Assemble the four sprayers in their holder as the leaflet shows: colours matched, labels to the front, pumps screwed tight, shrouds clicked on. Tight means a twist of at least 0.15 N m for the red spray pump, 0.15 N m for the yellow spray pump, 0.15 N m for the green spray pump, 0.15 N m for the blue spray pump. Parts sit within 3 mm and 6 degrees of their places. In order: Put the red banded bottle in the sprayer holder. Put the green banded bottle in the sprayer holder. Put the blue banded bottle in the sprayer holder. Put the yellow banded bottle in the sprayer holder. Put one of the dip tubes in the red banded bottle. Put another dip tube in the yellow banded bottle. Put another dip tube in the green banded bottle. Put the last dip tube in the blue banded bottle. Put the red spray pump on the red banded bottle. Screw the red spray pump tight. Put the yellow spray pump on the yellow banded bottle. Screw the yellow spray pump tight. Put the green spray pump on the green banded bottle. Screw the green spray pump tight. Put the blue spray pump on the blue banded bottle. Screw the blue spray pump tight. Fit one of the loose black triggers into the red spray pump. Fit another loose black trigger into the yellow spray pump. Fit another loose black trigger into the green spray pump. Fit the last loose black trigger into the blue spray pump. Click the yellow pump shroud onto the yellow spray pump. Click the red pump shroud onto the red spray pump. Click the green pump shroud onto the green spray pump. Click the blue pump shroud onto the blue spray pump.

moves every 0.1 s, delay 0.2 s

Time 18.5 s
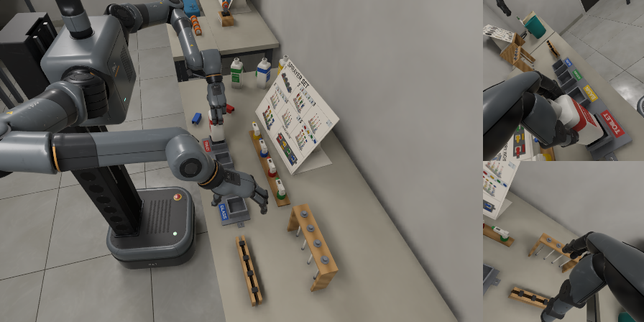C550 R495659353499600500600501508096t517487622i529606623m506607625r482607621e384595339 L472697477501600500475500597049t517488624i526423625m506423625r487458557e423635577

L500511500
L500514500
L500517500
L499516500
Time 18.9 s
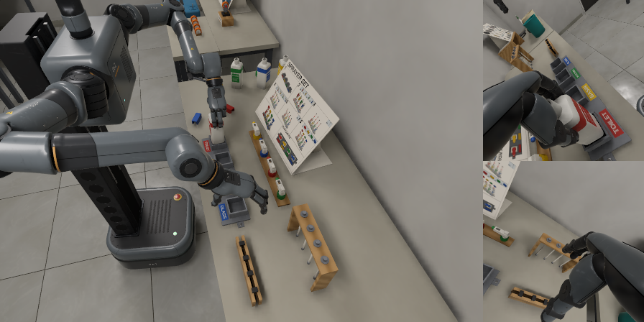C550 R495659353499600500600501508096t517487622i529606623m506607625r482607621e384595339 L472701476500600500475500597049t517488624i526423625m506423625r487458557e423637576

L500512500
L500507500
hold
hold
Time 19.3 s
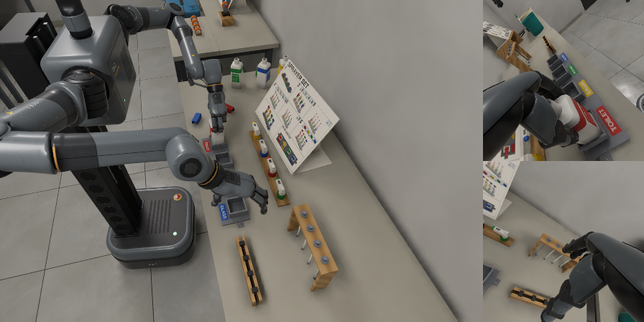C550 R495659353499600500600501508096t517487622i529606623m506607625r482607621e384595339 L472707476500600500475500597049t517488624i526423625m506423625r487458557e423641575

Lt502483498i499508499m500508498
L500500501t501500500i500501500m500501500
L500499501t500501500i500499500m500499500
R500500500 L500496500t500501500i500498500m500498500
L500487500t500501500i500498500m500498500
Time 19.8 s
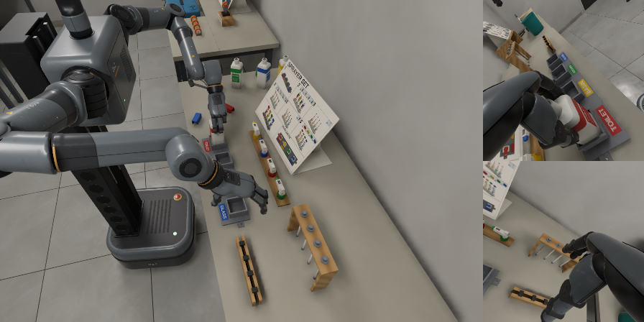C550 R495659353499600500600501508096t517487622i529606623m506607625r482607621e384595339 L472708476500600500475500597050t517489624i526423625m506423625r487458557e423641575

L500477500t500502500i500497500m500497500
L502464503500498500500t500506500i501492500m500492500r500501503e500478506
L505455506500495500500t500510500i501487500m500487500r500502506e499471507
L514456515500488500500t500510500i501486500m500486500r500502507e493472509
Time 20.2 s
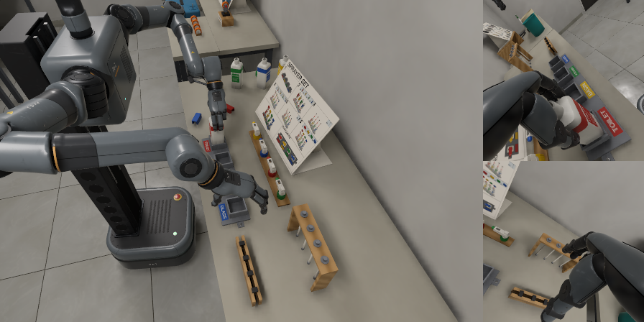C550 R495659353499600500600501508096t517487622i529606623m506607625r482607621e384595339 L472702477501600500475500597055t517492624i527420625m506420625r487458557e423638576

L522463524500482501500r500500506e487477511
L527475533500476501500r500500504
L530486538500472500500
L527492542500469500500
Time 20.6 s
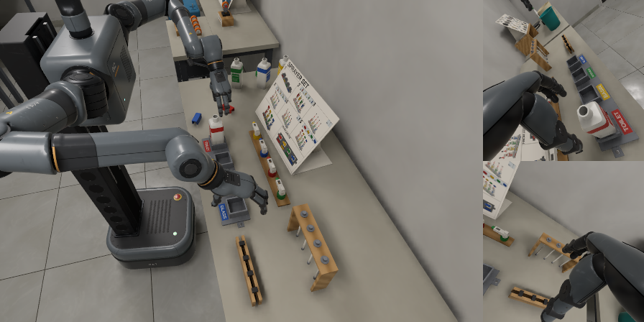C550 R495659352499600501600501508096t517487622i529606623m506607625r482607621e384595339 L478684483501600500459501591081t517502624i528405625m506405625r487460564e420626580

L520494544501469500500
L514494545501469500500
L510495546501469500500t500499500
L507495546501469500500
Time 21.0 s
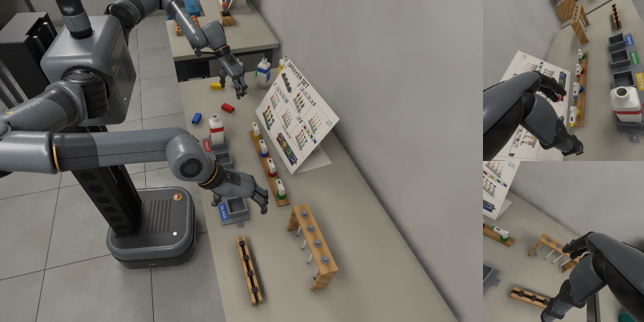C550 R495659353499600500600501508096t517487622i529606623m506607625r482607621e384595339 L489679501500600500423500563083t517503624i528404625m506404625r487460566e411621584

L505496547500469500500
L504495547500469500500
L502495547501468500500
L501495547501468500500
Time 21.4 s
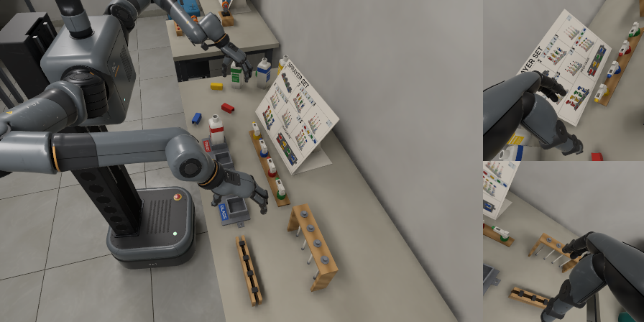C550 R495659353499600501600501508096t517487622i529606623m506607625r482607621e384595339 L493676522500600499402500520082t517502624i528404625m506404625r487460566e401616587

L500495547501469500500
L499495548501469500500
L499495548501469501500
L499495548500469501500
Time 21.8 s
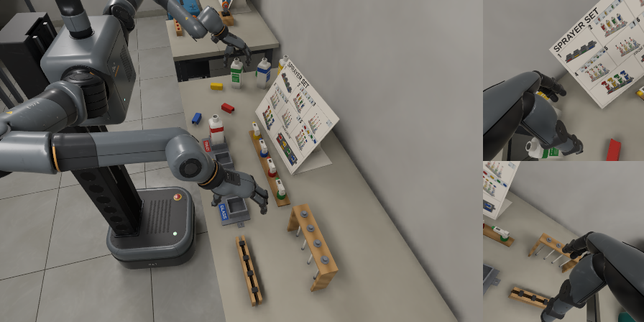C550 R495659353499600500600501508096t517487622i529606623m506607625r482607621e384595339 L493674543500600499404500472082t517502624i528404625m506404625r487460566e394610587

L499495547500469500500
L499495547501469500500e504498499
L499496547501469501500
L499498546500469501500
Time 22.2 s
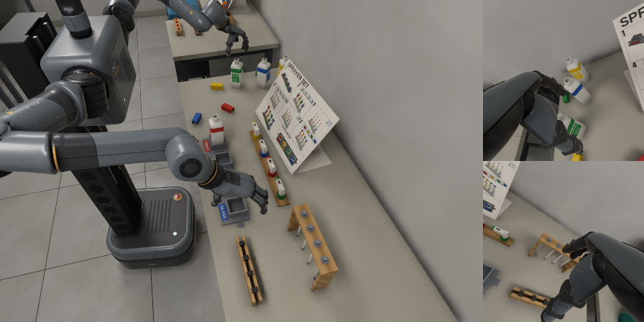C550 R495659353499600500600501508096t517487622i529606623m506607625r482607621e384595339 L493671564500600499428499431082t517502624i528404625m506404625r487460566e393608587

L499502543500472501500
L499510530501481500500
L499516515501490500500
L499512505
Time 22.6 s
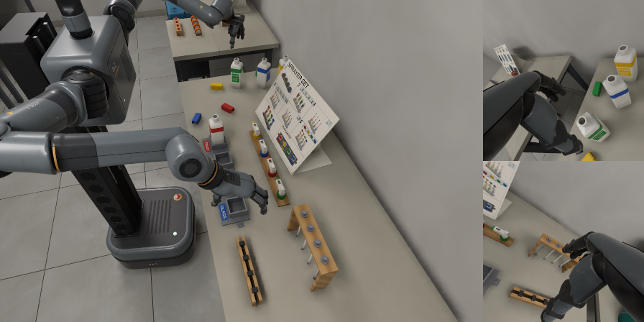C550 R495659353499600500600501508096t517487622i529606623m506607625r482607621e384595339 L492670585500600499467499406082t517502624i528404625m506404625r487460566e396610587

L500504500500499500500
hold
hold
R500501500 L500501500
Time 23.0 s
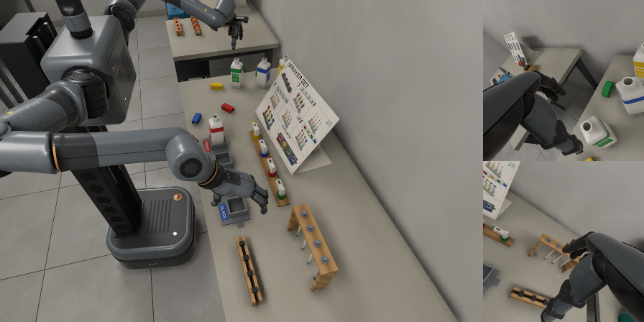C550 R495659353499600500600501508096t517487622i529606623m506607625r482607621e384595339 L492675589500600499476499403082t517502624i528404625m506404625r487460566e397612587

R500505500e501505500 L500506500e501505500
R500513500e500513500 L500513500e501513500
R500519500e500519500 L500519500e500519500
R500520500e500521500 L500520500e500521500
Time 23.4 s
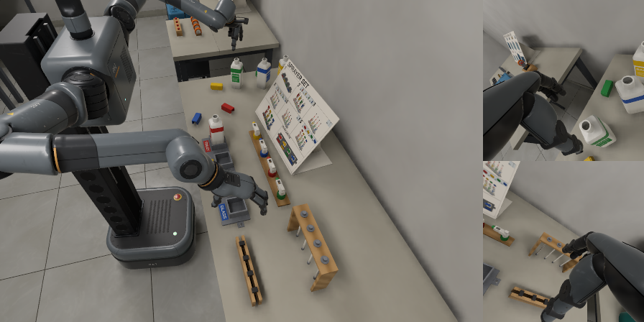C550 R495661353499600500600501508096t517487622i529606623m506607625r482607621e384596339 L492677589500600499476499403082t517502624i528404625m506404625r487460566e398613587

R500516500e500518500 L500516500e500518500
R500509500e500510500 L500509500
hold
hold
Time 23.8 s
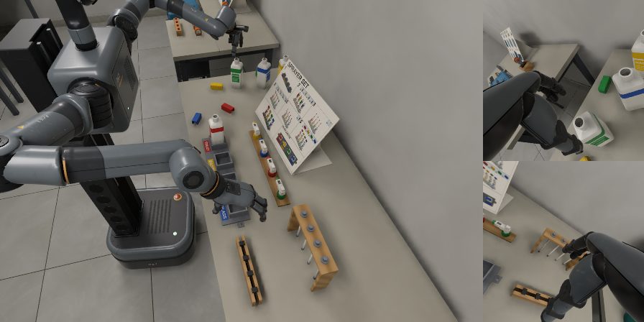C550 R495669353499600500600501508096t517487622i529606623m506607625r482607621e384605339 L492685589500600499476499403082t517502624i528404625m506404625r487460566e397622587

hold
hold
R500492500 L500505500501500501500
R500483500 L501509500
R500476500 L501511500
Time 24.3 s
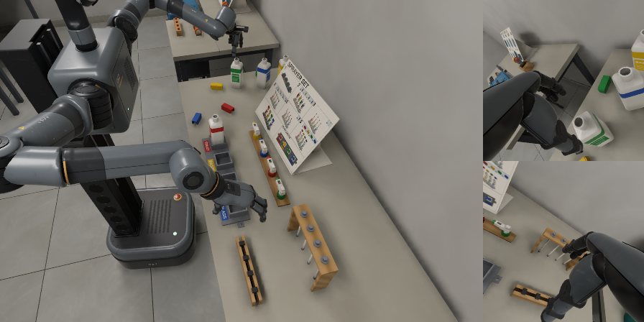C550 R495669352499600500600501508096t517487622i529606623m506607625r482607621e384605339 L492685589500600499476499403082t517502624i528404625m506404625r487460566e397623587

R500473501 L500511500
R500484500 L500507500
R501497499 L500502500
hold
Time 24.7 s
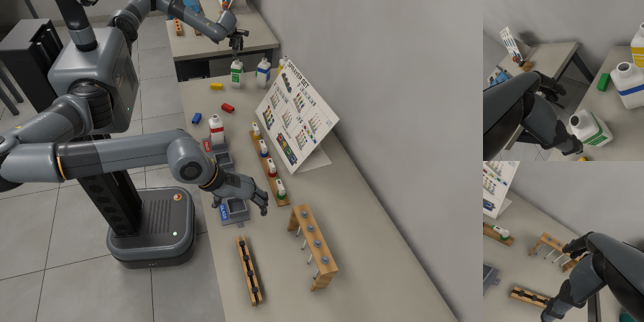C550 R495659353499600500600501508096t517487622i529606623m506607625r482607621e383605339 L492690589499600500476500403082t517502624i528404625m506404625r487460566e399625587

hold
hold
R499500501
L500501500t500497500i500502500m500503500
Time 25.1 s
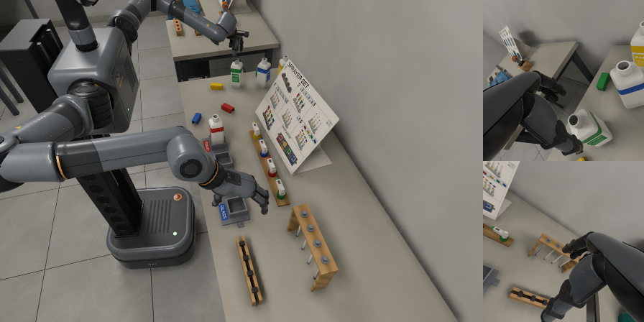C550 R495659352499600500600501508096t517487622i529606623m506607625r482607621e383605339 L492690589499600500476500403082t517502624i528404625m506404625r487460566e399625587

L500506499t500495500i500504500m500505500
L500512499
L500520499t500495500i500504500m500505500
L499527499t500495500i500504500m500505500
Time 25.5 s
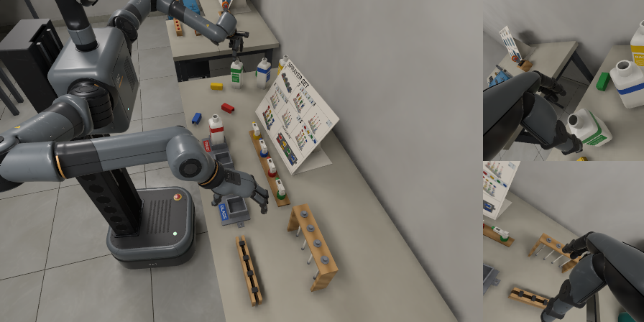C550 R495659353499600500600501508096t517487622i529606623m506607625r482607621e383605339 L492691589499600500476500403077t517500624i528406625m506407625r487460566e399626587

L499529500i500504500m500505500
R500500500 L499529500t500496500i500504500m500505500
L500523499t500496500i500504500m500505500
L500516500t500496500i500504500m500505500
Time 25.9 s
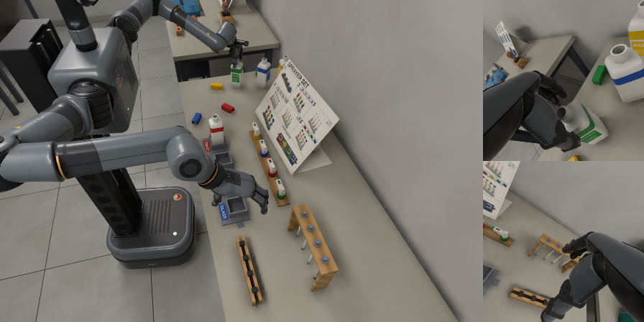C550 R495659353499600500600501508096t517487622i529606623m506607625r482607621e383605339 L492702589499600500476500403066t517494624i527411625m506413625r487460566e400631587

L500507500t500496500i500504500m500505500
Lt500496500i500504500m500505500
Lt500496500i500504500m500505500
Lt500501500i500504500m500500499
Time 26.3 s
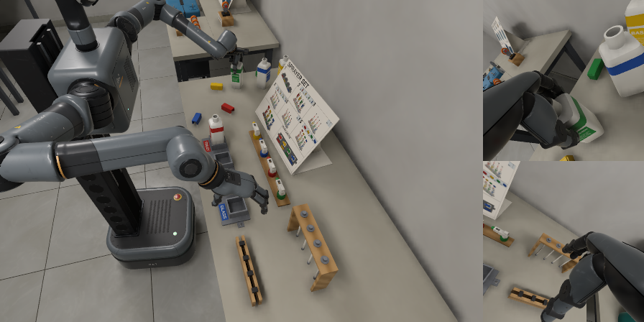C550 R495659353499600500600501508096t517487622i529606623m506607625r482607621e383605339 L492709588499600500476500403056t517490624i527416625m506418625r487460566e401634587

L500500500i500505500
Li500505500m500499500
Lt500498500i500500499m500501500
Lt500486499i500504499m500506499r500500499
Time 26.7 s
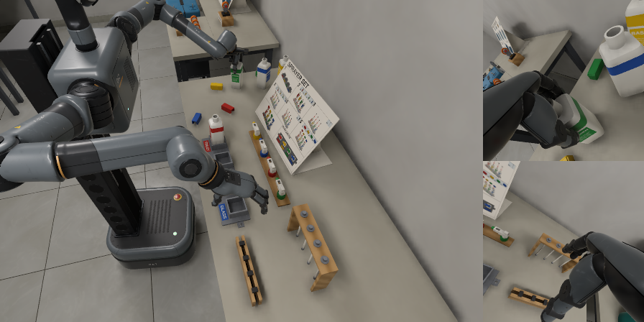C550 R495659353499600500600501508096t517487622i529606623m506607625r482607621e383605339 L492709588499600500476500403054t517490624i527420625m506420624r487460566e401634587

Lt501474497i499509499m500511498r500500497
Lt502468494i499515498m500514497
L500498500t503471494r500500497
L500489499t503470493i499518497m500517496r500500497
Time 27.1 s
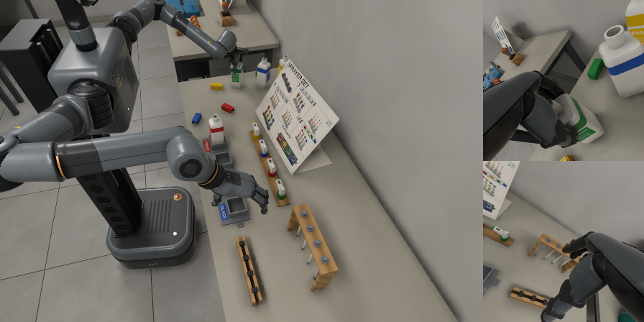C550 R495659353499600500600501508096t517487622i529606623m506607625r482607621e383605339 L492709588499600500476500403050t516487624i527421624m506421624r487460565e401634587

L501477497500501499500
Re499500500 L502467487500503499500r500500497e498483501
L504462476500504500500r500500497
L506467464500506501500
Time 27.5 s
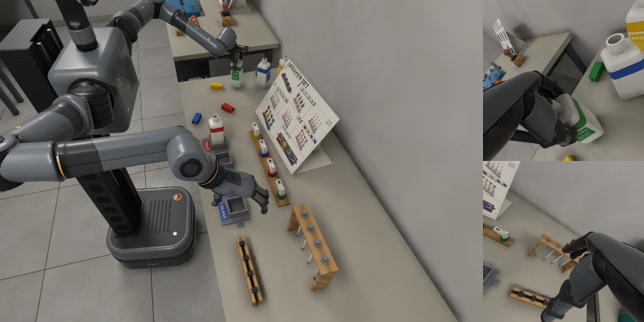C550 R495659353499600500600501508096t517487622i529606623m506607625r482607621e383605339 L492704588500600500475500403049t516487624i526421625m506421624r487460561e401632587

L508476456500508501500
L509485451500509500500t504469493i499516497r500499498
L509490449499510500500
L509494448499510501500e524510492
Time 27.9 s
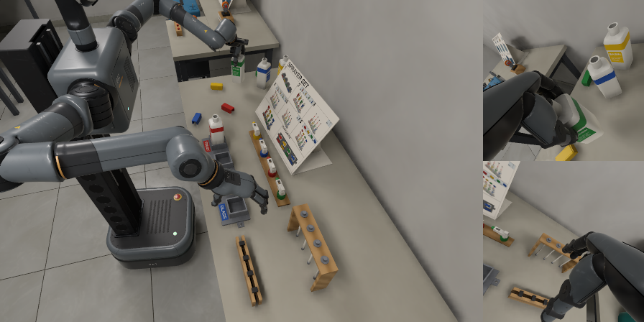C550 R495659352499600500600501508096t517487622i529606623m506607625r482607621e383605339 L495690573500600500467500406049t516487624i526422625m506421624r487460559e403629587

L509497448500509500500r500498499
L509498448500509500500
L508499448500510501500
L506499447499510500500
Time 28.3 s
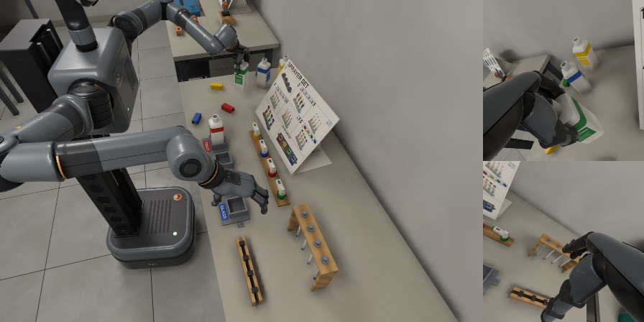C550 R495659353499600500600501508096t517487622i529606623m506607625r482607621e383605339 L499687550500600500453500412049t517487624i526422625m506422624r487458557e414634583

L505498447499510500500e528510481
L503498448500510500500e528508479
L502498447500510500500e527507478
L500498447499510500500
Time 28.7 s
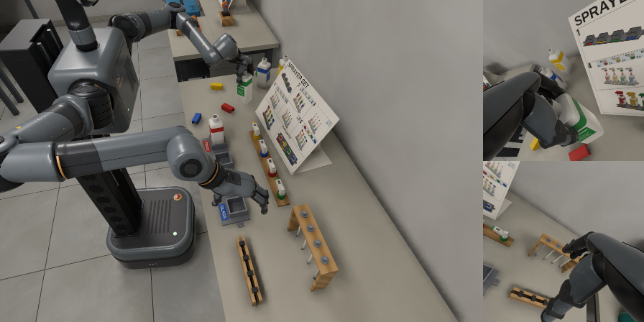C550 R495659353499600500600501508096t517487622i529606623m506607625r482607621e383605339 L502687526499600499440499420049t517487624i526422625m506422624r486457556e427640575

L499498447499510500500
L497499447499510500500e525499473
L496498447499510500500e526488471
L494497448500509500500e525483470
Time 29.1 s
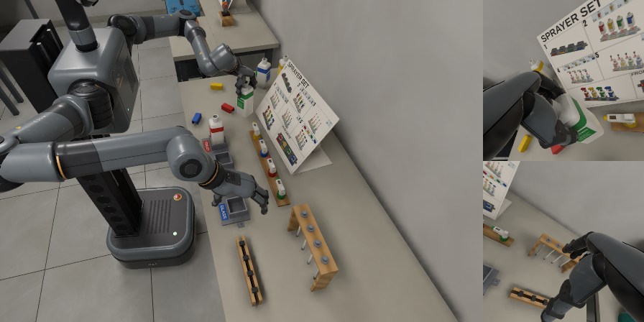C550 R495659352499600500600501508096t517487622i529606623m506607625r482607621e383605339 L502686503499600500429499430049t517487624i526422625m506422624r486457556e438644564

L492498448500510500500e523484468
L490498448499510500500e520484468
L489498448499509500500e518489465
L489497449499510500500e515495464
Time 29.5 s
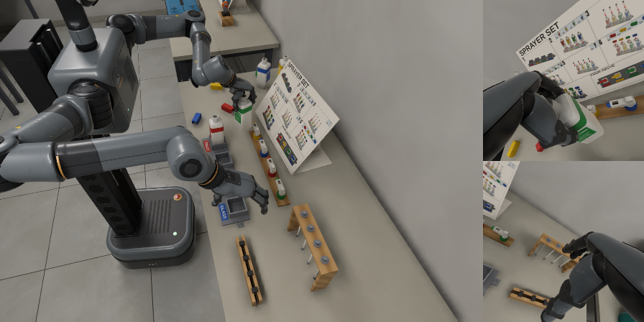C550 R495659352499600500600501508096t517487622i529606623m506607625r482607621e383605339 L500685479499600500419499442049t517487624i526422625m506422624r486457556e450638551

L488498449499510500500e512500464
L487498449499510500500e510500463
L486498449499510500500e508500461
L487500449500510500500e506499458
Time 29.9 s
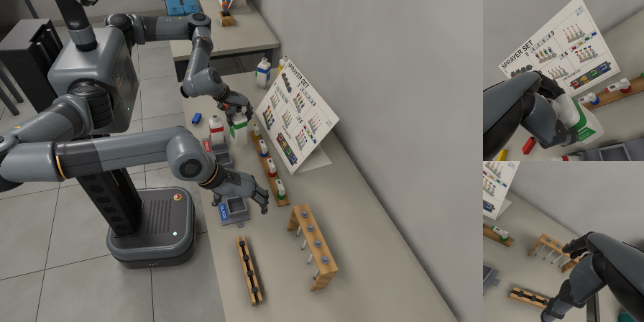C550 R495659353499600500600501508096t517487622i529606623m506607625r482607621e383605339 L495684456499600499411499454049t517487624i526422625m506422624r486457556e457635535

L487504450500509499500e503500459
L487512453499509499500e500503463
L489519460499508500500e499495467
L494524476499505500500e499495478
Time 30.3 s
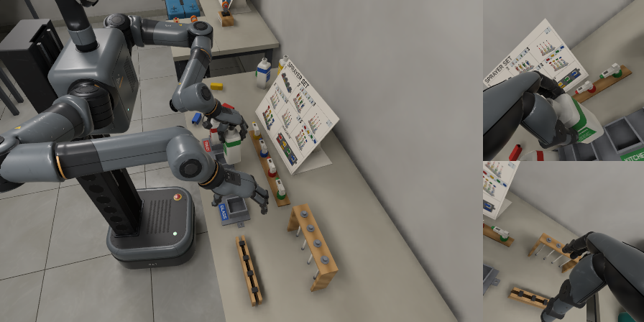C550 R495659352499600500600501508096t517487622i529606623m506607625r482607621e383605339 L489685433499600500405499468049t517487624i526422625m506422624r486457556e459635516

L498523491
L499514500
L500504502
hold
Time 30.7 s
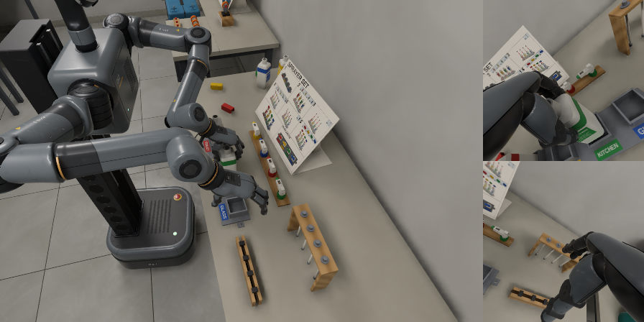C550 R495659352499600500600501508096t517487622i529606623m506607625r482607621e383605339 L486695421499600500403499475049t517487624i526422625m506422624r486457556e459635506

hold
L501500500
L502501500501500500500
L502502501
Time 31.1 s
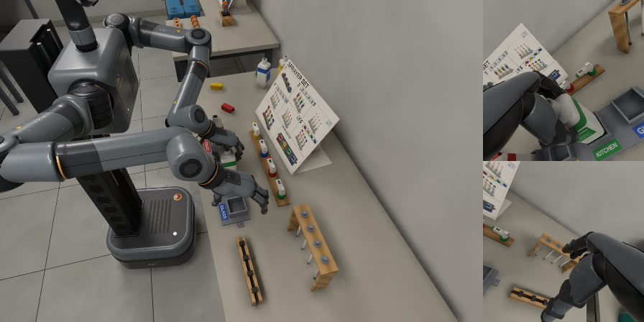C550 R495659353499600500600501508096t517487622i529606623m506607625r482607621e383605339 L486696421499600499403499475049t517487624i526422625m506422624r486457556e459635506

L501502500501501500500
L500504500
L500506500
L500509500
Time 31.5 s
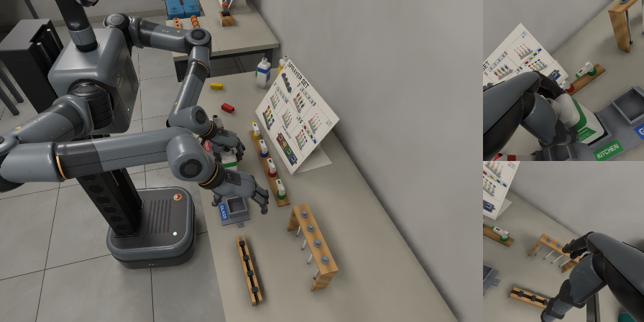C550 R495659353499600500600501508096t517487622i529606623m506607625r482607621e383605339 L487697421499600501403499476049t517487624i526422625m506422624r486457556e459635506

L500512500
L500515500
L499516501
L499515501
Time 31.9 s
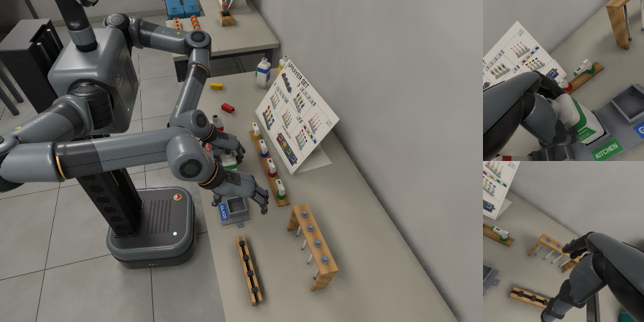C550 R495659352499600500600501508096t517487622i529606623m506607625r482607621e383605339 L487701421499600501403499476049t517487624i526422625m506422624r486457556e458637505

L500512500
L500507500
hold
hold
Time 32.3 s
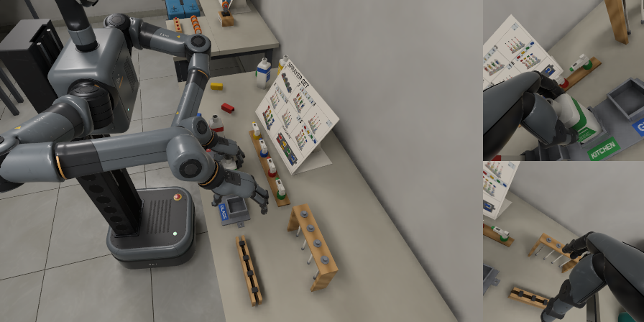C550 R495659352499600500600501508096t517487622i529606623m506607625r482607621e383605339 L487707421499600501403499476049t517487624i526422625m506422624r486457556e458641505

L500500500t502484498i499508499m500508498
L500499500t500501500i500501500m500501500
Li500499500m500499500
L500496500t500501500i500498500m500498500
L500487500t500501500i500497500m500497500e502489500
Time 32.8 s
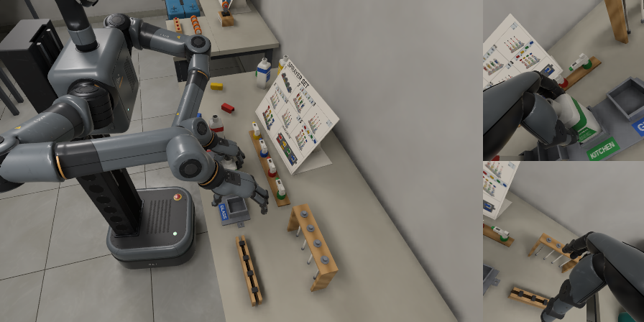C550 R495659352499600500600501508096t517487622i529606623m506607625r482607621e383605339 L487707421499600501403499476051t517488624i526421625m506422624r486457556e458641505

L500476501t500502500i500497500m500497500e503484502
L502464507500499500500t500507500i501492500m500492500r500501504
L504457516500498500500t500511500i501488500m500488500r500503506
L507462529500496500500t500511500i501488500m500487500r500503507
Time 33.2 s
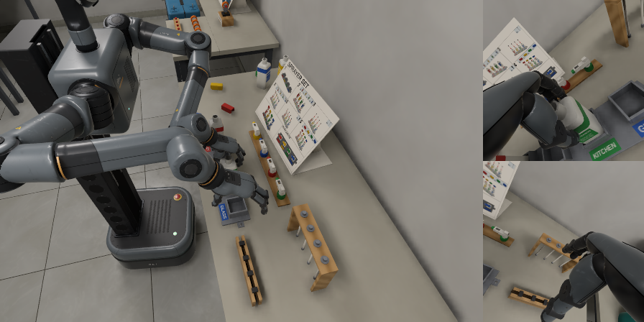C550 R495659352499600500600501508096t517487622i529606623m506607625r482607621e383606339 L487702421499600501403499476056t517491624i527418625m506418625r486457556e458637505

L510471540500494500500r500501506
L512481548500494500500t500503500r500500504e499491541
L513489552501493500500r500500503e496492543
L513495553501493501500e494494542
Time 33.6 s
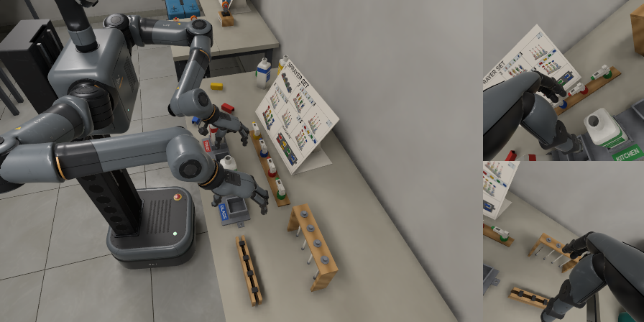C550 R495659352499600501600501508096t517487622i529606623m506607625r482607621e383606339 L489686433499600500404500470081t517502624i528405625m506405625r487460564e460631517

L513498552500493501500
R500499500499500500500 L513499552500493500500
L513501552501493500500
L513501552501493500500e484495537
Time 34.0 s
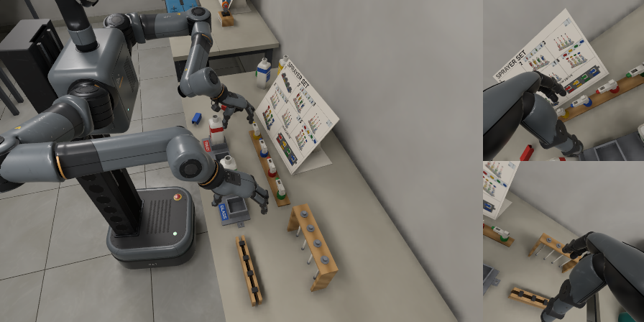C550 R495659353499600500600501508096t517487622i529606623m506607625r482607621e383605339 L495682456499600500408499461082t517503624i528405625m506404625r487460566e456628537

L513501553500492500500e481495536
L513500552500493500500e479495533
L513500553501493500500e478494531
L512500553501493500500
